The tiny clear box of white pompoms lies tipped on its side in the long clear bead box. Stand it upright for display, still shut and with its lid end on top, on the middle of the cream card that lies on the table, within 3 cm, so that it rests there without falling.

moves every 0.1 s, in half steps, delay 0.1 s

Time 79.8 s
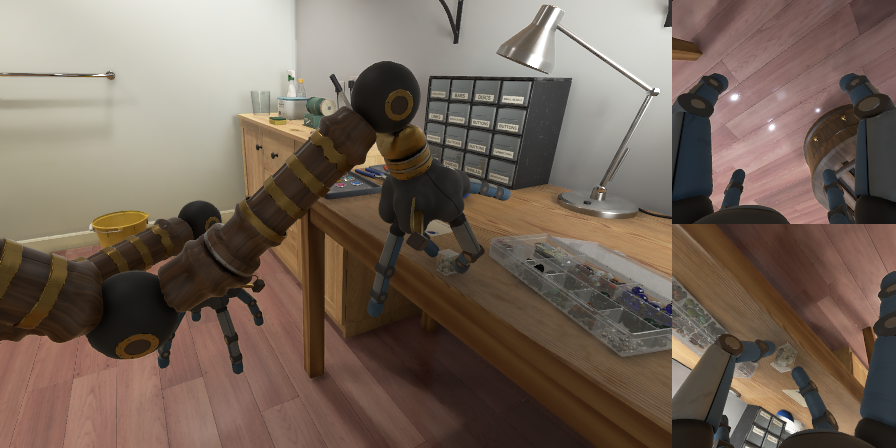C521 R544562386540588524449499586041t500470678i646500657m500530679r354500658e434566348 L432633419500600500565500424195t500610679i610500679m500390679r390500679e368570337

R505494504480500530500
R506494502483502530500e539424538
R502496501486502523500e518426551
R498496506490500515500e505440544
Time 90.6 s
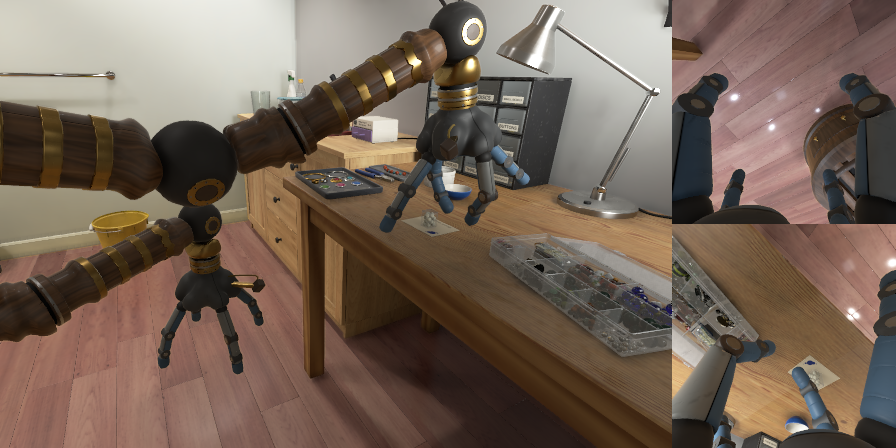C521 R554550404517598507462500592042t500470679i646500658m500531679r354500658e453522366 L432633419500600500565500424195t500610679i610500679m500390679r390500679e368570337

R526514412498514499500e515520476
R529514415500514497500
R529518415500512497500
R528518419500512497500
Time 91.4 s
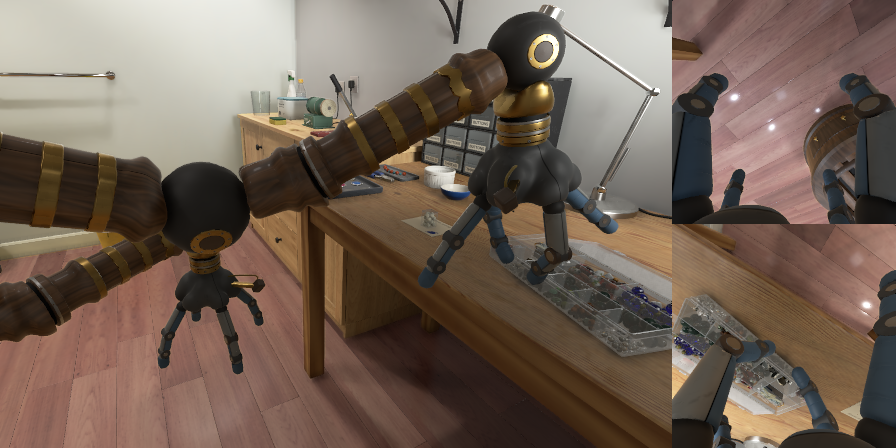C521 R567558370520598505478500598042t500470679i646500658m500531679r354500658e459532354 L432633419500600500565500424195t500610679i610500679m500390679r390500679e368570337

R517516496
R517508501500502497500
R516500506
R516498508
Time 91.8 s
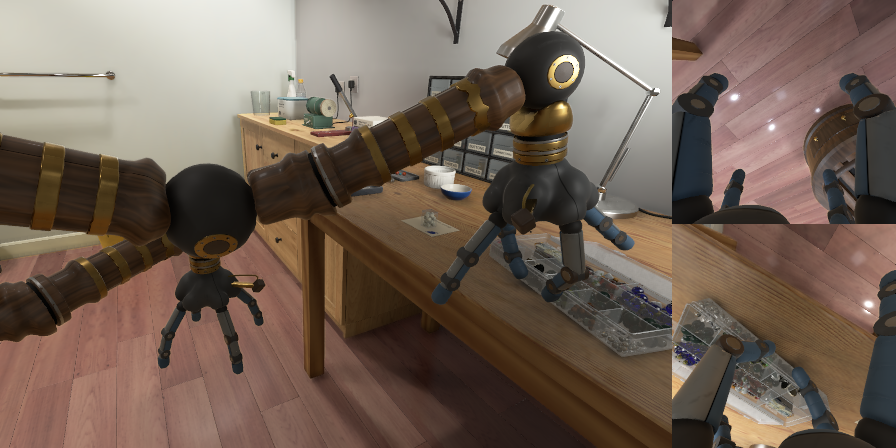C521 R572562368520598504479500598042t500470679i646500658m500531679r354500658e462531351 L432633419500600500565500424195t500610679i610500679m500390679r390500679e368570337

R518498510500502500500
R517496511
R517496511501502498500
R516498508
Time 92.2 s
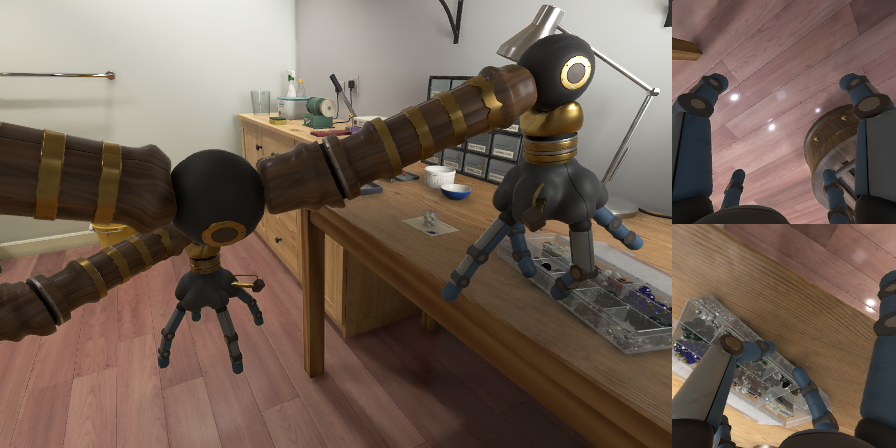C521 R576562370520598504481500598042t500469679i646500658m500531679r354500658e465527350 L432633419500600500565500424195t500610679i610500679m500390679r390500679e368570337

R516496508
R514496509
R509496508500502500500t500499499
R506496505
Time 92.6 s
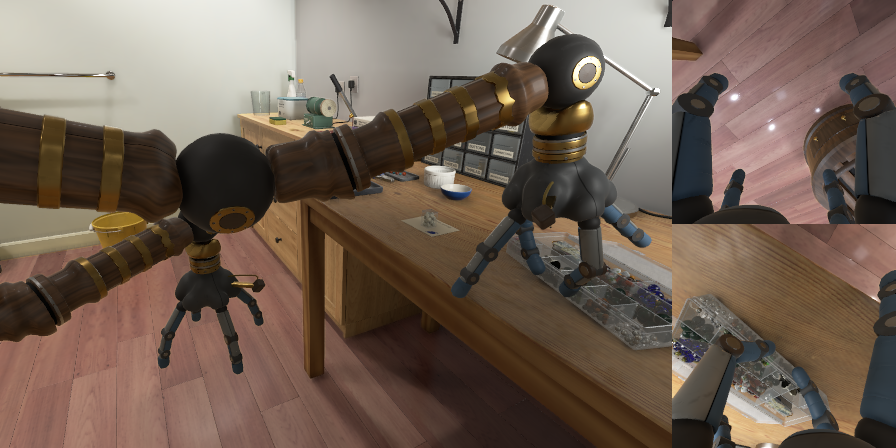C521 R580563372520598504481500598042t500469679i646500658m500531679r354500658e468522348 L432633419500600500565500424195t500610679i610500679m500390679r390500679e368570337

hold
hold
Rt500501500
hold
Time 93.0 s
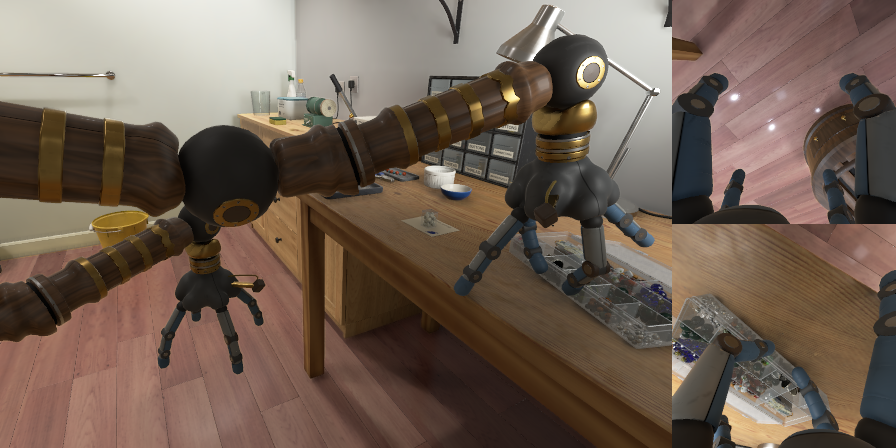C521 R581562373520598504482500598043t500468678i646500658m500531679r354500658e469521348 L432633419500600500565500424195t500610679i610500679m500390679r390500679e368570337

hold
hold
R494494498
R488490495e491502508
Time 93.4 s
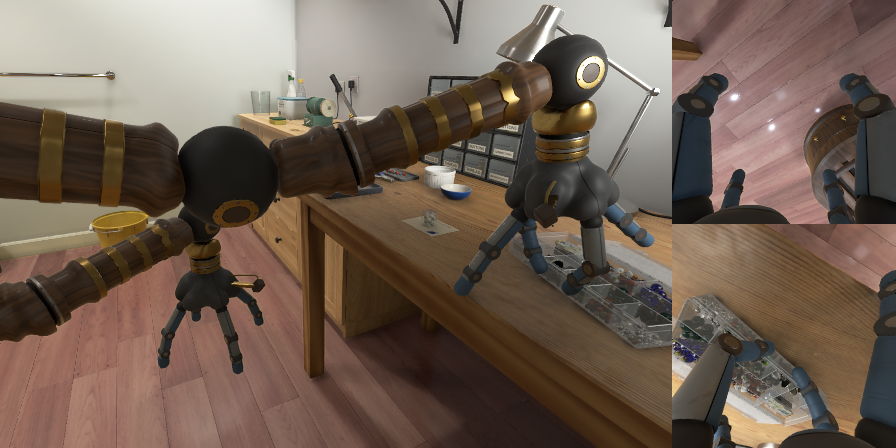C521 R581562373520598504482500598042t500469678i646500658m500531679r354500658e469521348 L432633419500600500565500424195t500610679i610500679m500390679r390500679e368570337

R478484492500498497500t500500501
R469476487499498494500
R460464482499498492500
R455454479502498488500
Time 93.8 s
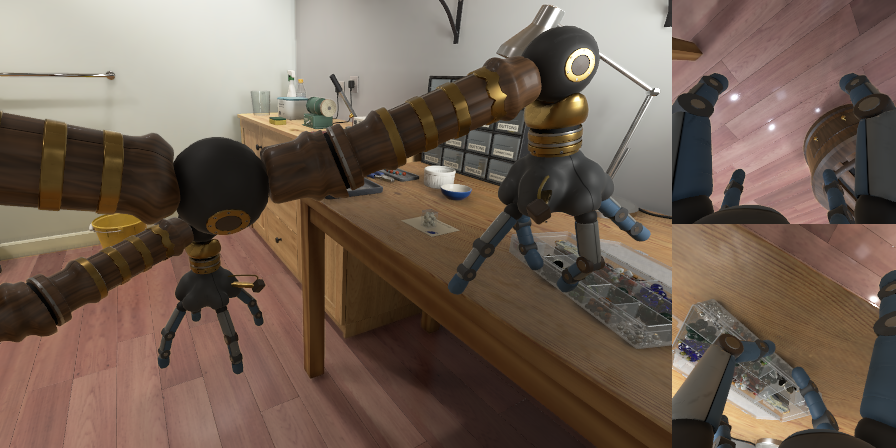C521 R578559371522597504481500598042t500469679i646500658m500531679r354500658e465525351 L432633419500600500565500424195t500610679i610500679m500390679r390500679e368570337

R452444476503498487500
R449442476502496486500
R451444478502496486500
R457450480502498486500
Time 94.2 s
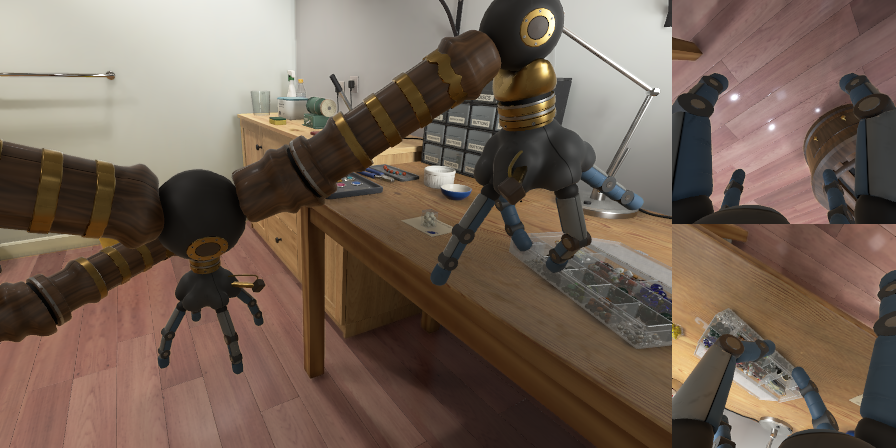C521 R568548366532594507479500598042t500469679i646500658m500531679r354500658e456536355 L432633419500600500565500424195t500610679i610500679m500390679r390500679e368570337

R467462483500498490500
R478474489501498496500
hold
R496494499500500500500
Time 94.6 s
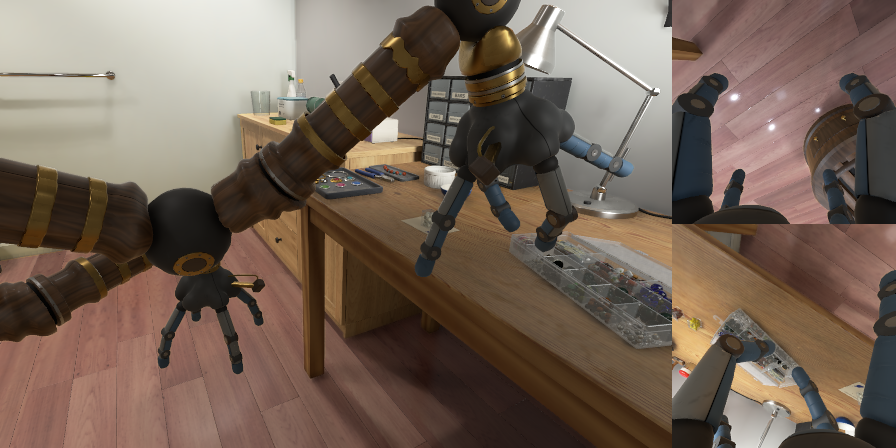C521 R561540363540591509477500597042t500469679i646500658m500531679r354500658e452541356 L432633419500600500565500424195t500610679i610500679m500390679r390500679e368570337

hold
hold
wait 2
R500498500
R502498501
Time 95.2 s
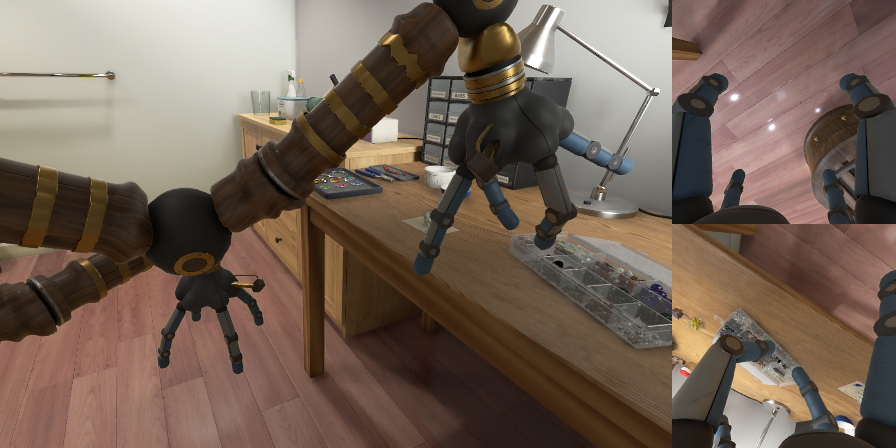C521 R561540363540591509477500597042t500469679i646500658m500531679r354500658e452541356 L432633419500600500565500424195t500610679i610500679m500390679r390500679e368570337

Re499494504
R497496500
hold
hold
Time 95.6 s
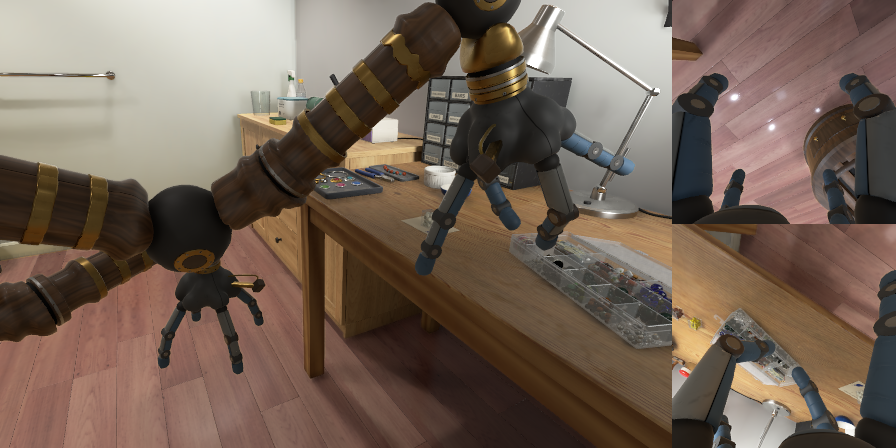C521 R562540363540591509477500597042t500469679i646500658m500531679r354500658e452540357 L432633419500600500565500424195t500610679i610500679m500390679r390500679e368570337

hold
hold
hold
hold
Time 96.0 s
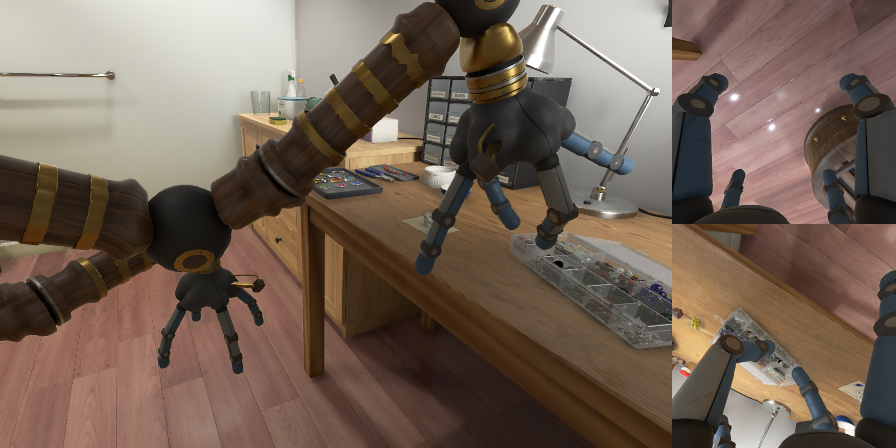C521 R562540363540591509477500597042t500469679i646500658m500531679r354500658e452540357 L432633419500600500565500424195t500610679i610500679m500390679r390500679e368570337

hold
hold
hold
hold
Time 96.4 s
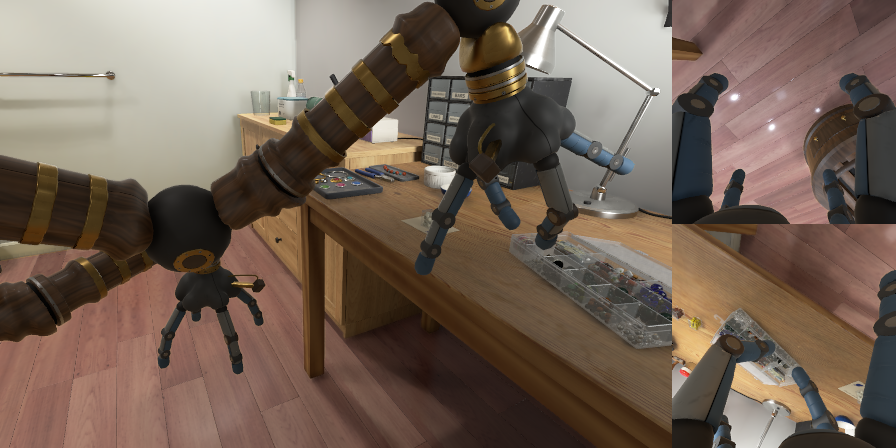C521 R562540363540591509477500597042t500469679i646500658m500531679r354500658e452540357 L432633419500600500565500424195t500610679i610500679m500390679r390500679e368570337

done
